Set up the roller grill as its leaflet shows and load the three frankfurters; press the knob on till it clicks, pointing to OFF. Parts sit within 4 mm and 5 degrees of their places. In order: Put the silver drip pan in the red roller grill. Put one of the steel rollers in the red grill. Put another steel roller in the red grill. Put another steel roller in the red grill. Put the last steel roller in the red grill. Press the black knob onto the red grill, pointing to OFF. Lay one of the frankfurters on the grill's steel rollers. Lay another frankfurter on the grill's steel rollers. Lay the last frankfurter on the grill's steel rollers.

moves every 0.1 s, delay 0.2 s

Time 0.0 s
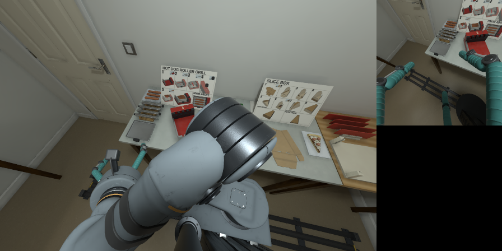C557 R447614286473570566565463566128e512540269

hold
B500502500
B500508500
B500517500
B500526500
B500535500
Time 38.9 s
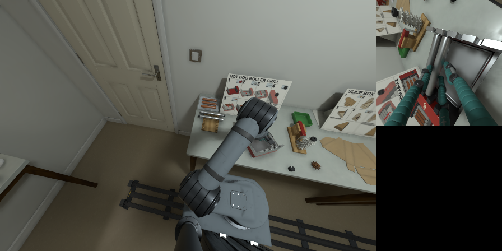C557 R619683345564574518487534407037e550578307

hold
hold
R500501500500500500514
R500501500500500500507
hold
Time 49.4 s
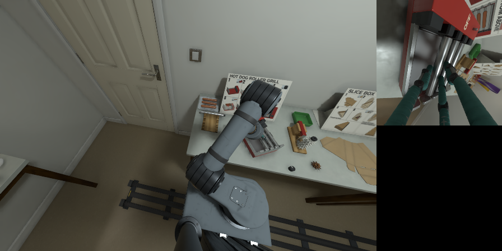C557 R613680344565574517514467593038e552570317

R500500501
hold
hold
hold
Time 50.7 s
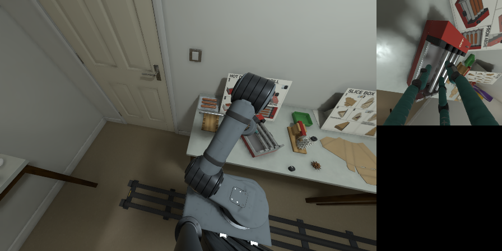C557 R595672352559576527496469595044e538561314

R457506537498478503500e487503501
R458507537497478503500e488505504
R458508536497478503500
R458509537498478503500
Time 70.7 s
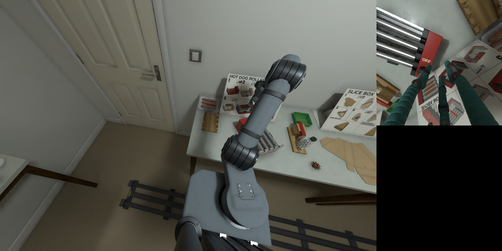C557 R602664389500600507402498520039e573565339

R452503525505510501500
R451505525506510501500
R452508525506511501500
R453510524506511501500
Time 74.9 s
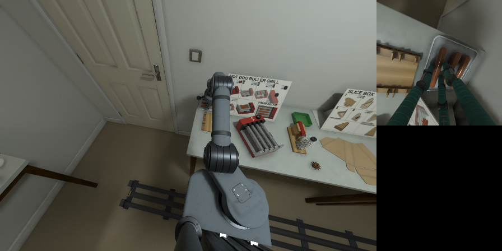C557 R543698425505596529423485562030e534592357

hold
hold
R500491500
R500482498
R497476490500502500500
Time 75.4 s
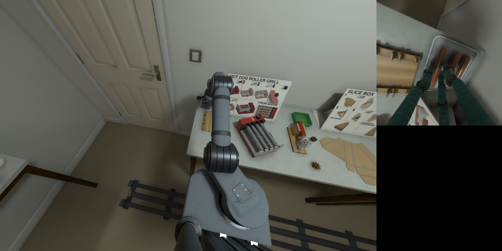C557 R543697425505596529423485562030e534591356

R495474479499504501500
R496472468498507501500
R500473459498510501500
R507475454498512501500
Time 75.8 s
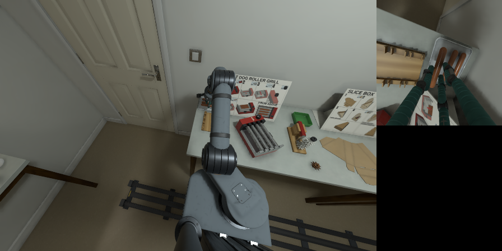C557 R541686416506596529427485566030e531579349

R513478453497513501500
R520481454496514501504e501476470
R525483456496516501500
R530485457496517502500
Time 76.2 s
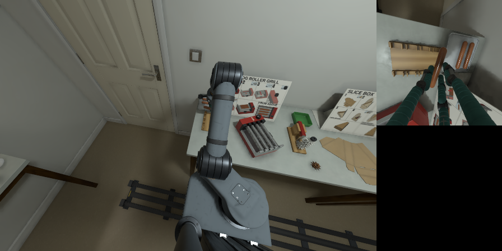C557 R546676397509596525441485579030e530565336

R534488460497516502500
R538490462497516502500
R540491464497517501500
R542492466497517501500
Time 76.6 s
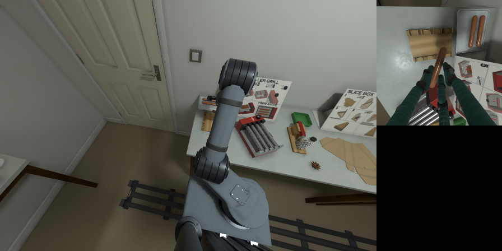C557 R560670379511597520462486591030e536557325

R543494467497516501500
R545495469497516502500
R545496470497516502500
R546497471497516501500
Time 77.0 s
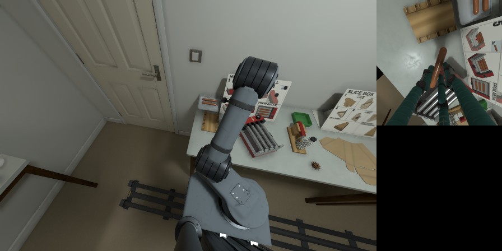C557 R578667365513598513486488598030e545554320

R546498472497516501500
R545499474498515501500
R543501474498514501500
R537504477498513501500
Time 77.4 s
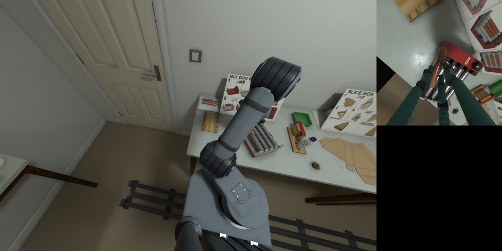C557 R597666353513599507509492599030e557554317

R529505481498511501500
R518507487499507500500
R509509493
R503506497500501499500
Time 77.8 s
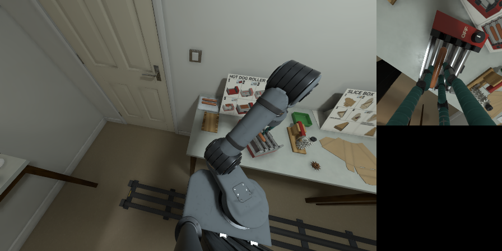C557 R610669344511599503525494597030e566556316

hold
hold
hold
hold
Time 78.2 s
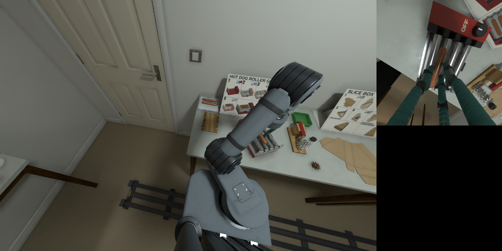C557 R611670343512599503526494596030e567556316

R499505500
R499511499501500501500
R499512499
R500510500
R500508500
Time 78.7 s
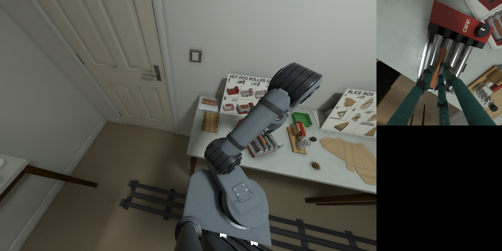C557 R611673343511599503526494596030e569558317

R500507500
R500504500
hold
hold
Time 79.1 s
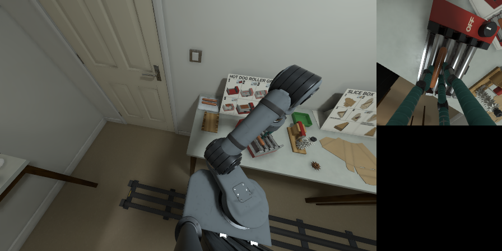C557 R610677343511599503526494596030e570559318

R500500500500500500515
R500500500500500500506
hold
hold
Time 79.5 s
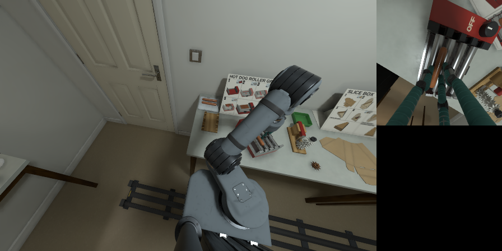C557 R610677343511599504526494596034e570559318

hold
hold
R499491500
R496483501500499500500
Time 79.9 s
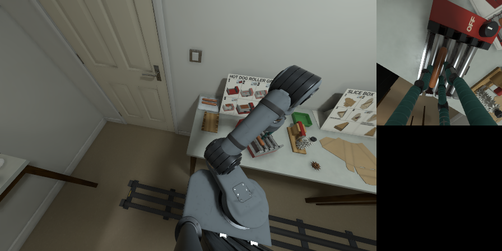C557 R610677343511599504526494596036e570559318

R489479509500496499500
R482481520501493499500
R474484532501489499500
R469488538501487499500
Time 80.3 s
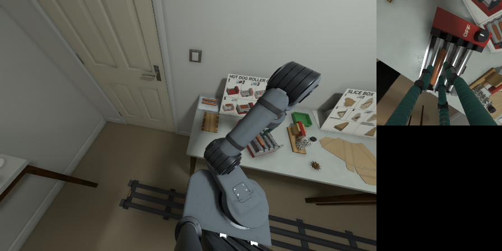C557 R606669348512599505521492598036e564555317

R468491541502486498500
R468492542502485498500
R467494542502485499500e479506512
R467496542502485499500
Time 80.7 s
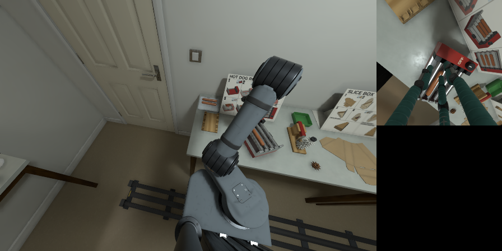C557 R593664365514599510500490600036e554555322

R468497542503485498500
R468498542503485498500
R468500542502485499500
R467503542502485499500
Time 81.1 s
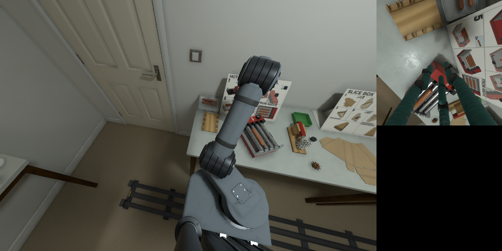C557 R579663383513598515477488597036e546558328

R468505542503486498500
R468507542503486498500
R468511541503485499500
R469515541503485499500
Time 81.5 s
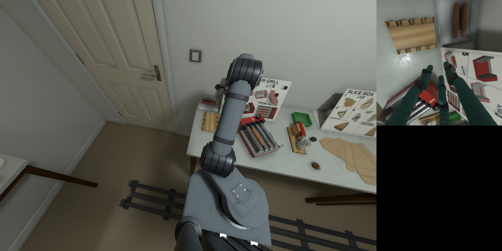C557 R565665402512597520456487589036e541564338

R472519540503486499500
R472522538503487499500
R475527535503489499500
R478530531503490499500
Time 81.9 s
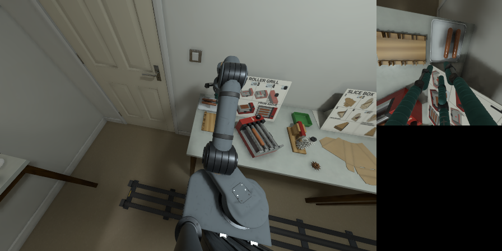C557 R552673419509597524438486578036e536575349

R484531525502492499500
R489528519502494500500
R495521512502496500500
R499514507
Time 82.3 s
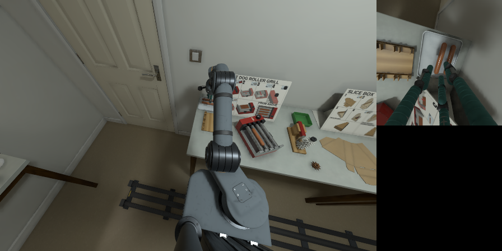C557 R544685430508596527429487569036e534589357

R501507503
hold
hold
R500500500
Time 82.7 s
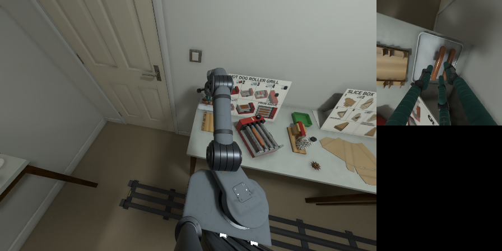C557 R544689432507596528428486568036e534592358

hold
hold
R501508503
R502515505
R503517505
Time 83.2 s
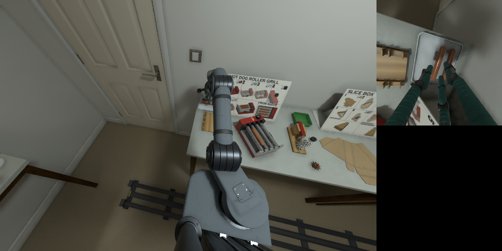C557 R544690432507596528428486568036e535594359

R503515505
R501512504
R500509503
R500505502
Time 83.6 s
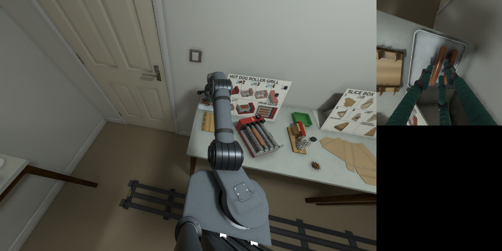C557 R545697434507596528428486568036e536600361

R500503501
hold
hold
R500500500500500500489
